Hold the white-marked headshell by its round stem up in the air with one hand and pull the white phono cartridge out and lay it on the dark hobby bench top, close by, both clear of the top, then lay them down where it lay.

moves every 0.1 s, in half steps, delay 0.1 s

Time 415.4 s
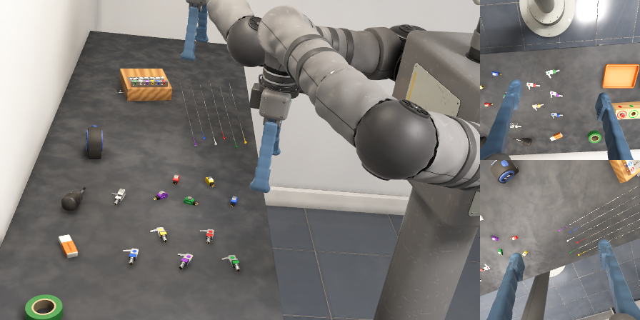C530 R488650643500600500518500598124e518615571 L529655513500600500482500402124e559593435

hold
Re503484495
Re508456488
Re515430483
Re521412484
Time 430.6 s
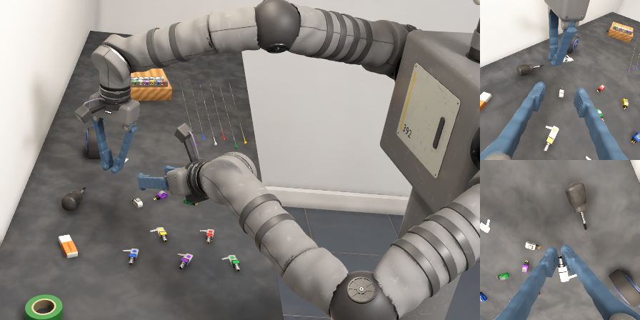C530 R452698568500600500407500537006e527600554 L477685546445548568578500563050e564662436

R516568457500468500500 L500500500
R508558475500472500500
R503546488500480500500
R503540495
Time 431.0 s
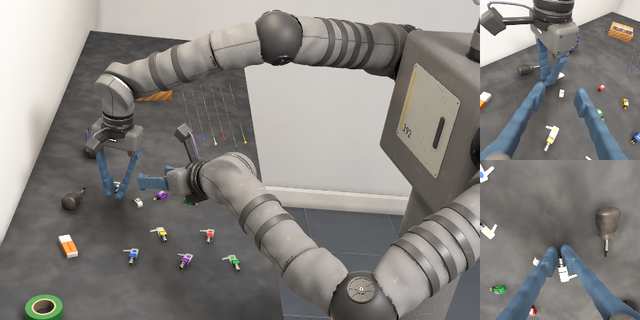C530 R455709560500600500402500519006e528605551 L477685546445548568578500563050e564662436

R499528497
R500518500499500502514
hold
hold
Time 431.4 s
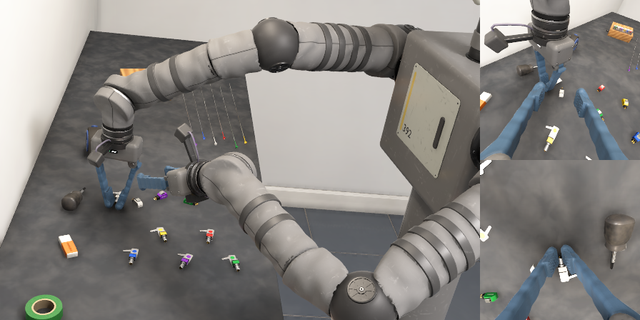C530 R455714559500600500401500515006e527608552 L477685546445548568578500563050e564662436

R498500499500500500500
hold
hold
R502502501
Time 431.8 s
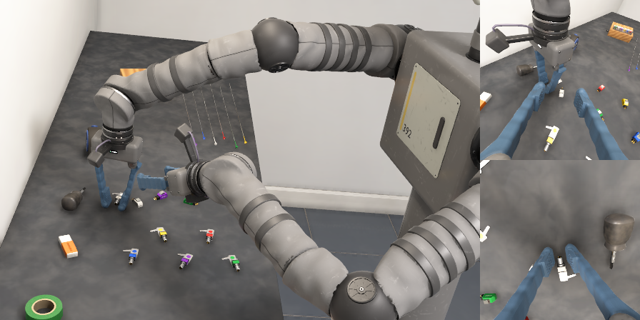C530 R455714559500600500401500515020e527608552 L477685546445548568578500563050e564662436

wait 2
R501476498
R500446496
R497406488
R497386479500500500530e522436491
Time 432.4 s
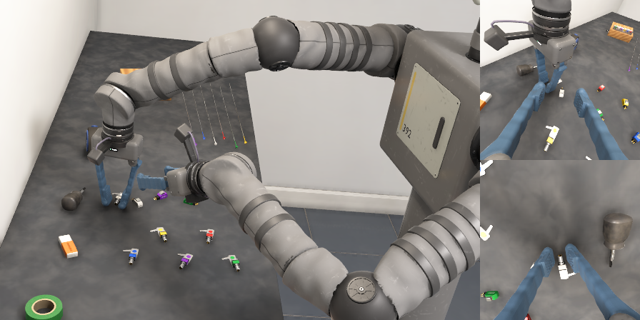C530 R455711559500600500401500515020e528606551 L477685546445548568578500563050e564662436

R497396474e519444493
R497420474e513456502
R498454481
hold
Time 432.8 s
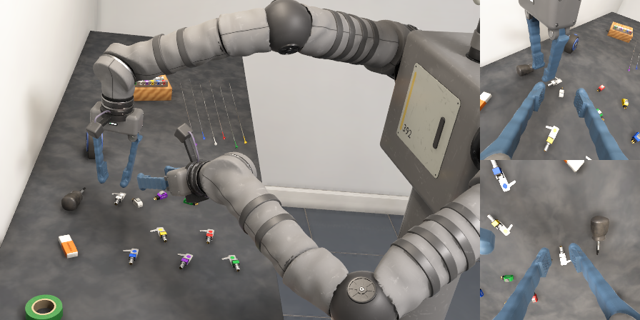C530 R454695555499600500401499515043e531597550 L477685546445548568578500563050e564662436

hold
R500498500
hold
hold
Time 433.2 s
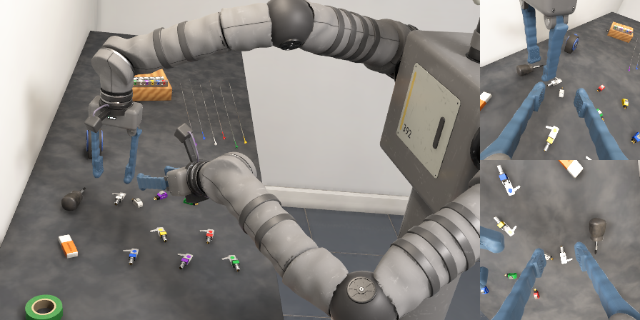C530 R454692554500600500401500515050e532596550 L477685546445548568578500563050e564662436

hold
hold
hold
hold
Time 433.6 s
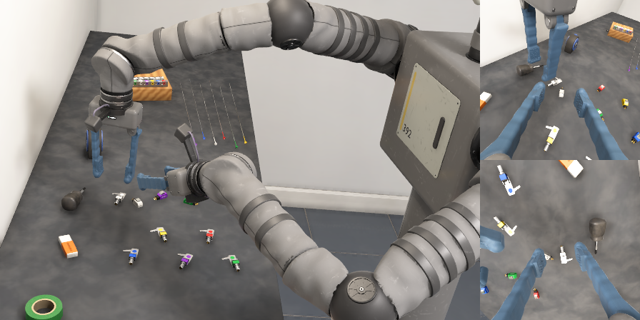C530 R454692554500600500401500515050e532596550 L477685546445548568578500563050e564662436

hold
hold
hold
hold
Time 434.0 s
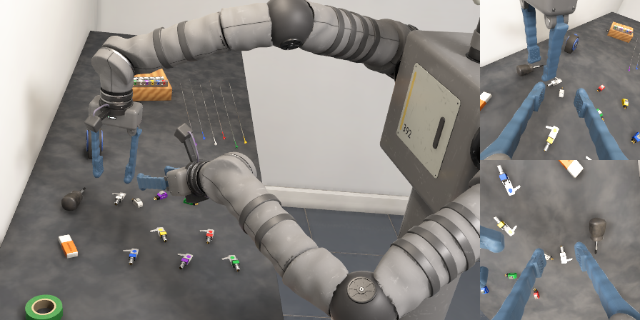C530 R454692554500600500401500515050e532596550 L477685546445548568578500563050e564662436

done
